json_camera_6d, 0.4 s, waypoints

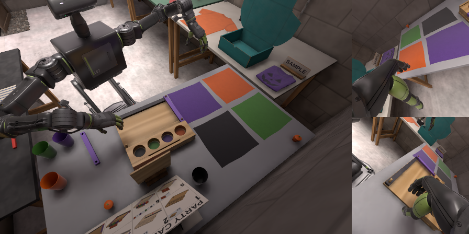R -299 49 726, -2 56 83, 75 -54 37, 46, tips 15 16 124, 21 77 125, 4 78 125, -13 78 121, -28 80 110. L 116 -424 962, -2 56 83, -79 -52 33, 96, tips 15 12 123, 21 -106 124, 4 -106 125, -13 -107 122, -28 -104 102. Base. Camera 725, 1 -56 -83
{"right": {"position": [-0.299, 0.049, 0.726], "rotation": [-0.658, -0.632, 0.410, 0.753, -0.540, 0.375], "gripper": 0.046, "thumb": [0.015, 0.016, 0.124], "index": [0.021, 0.077, 0.125], "middle": [0.004, 0.078, 0.125], "ring": [-0.013, 0.078, 0.121], "little": [-0.028, 0.080, 0.110]}, "left": {"position": [0.116, -0.424, 0.962], "rotation": [-0.615, 0.645, -0.454, -0.789, -0.517, 0.333], "gripper": 0.096, "thumb": [0.015, 0.012, 0.123], "index": [0.021, -0.106, 0.124], "middle": [0.004, -0.106, 0.125], "ring": [-0.013, -0.107, 0.122], "little": [-0.028, -0.104, 0.102]}, "base": [0.000, 0.000, 0.000]}

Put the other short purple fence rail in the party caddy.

{"right": {"position": [-0.387, 0.097, 0.711], "rotation": [-0.675, -0.620, 0.400, 0.738, -0.552, 0.389], "gripper": 0.046, "thumb": [0.015, 0.016, 0.124], "index": [0.021, 0.077, 0.125], "middle": [0.004, 0.078, 0.125], "ring": [-0.013, 0.078, 0.121], "little": [-0.028, 0.080, 0.110]}, "left": {"position": [0.115, -0.424, 0.962], "rotation": [-0.615, 0.645, -0.453, -0.789, -0.517, 0.333], "gripper": 0.096, "thumb": [0.015, 0.012, 0.123], "index": [0.021, -0.106, 0.124], "middle": [0.004, -0.106, 0.125], "ring": [-0.013, -0.107, 0.122], "little": [-0.028, -0.104, 0.102]}, "base": [0.000, 0.000, 0.000]}
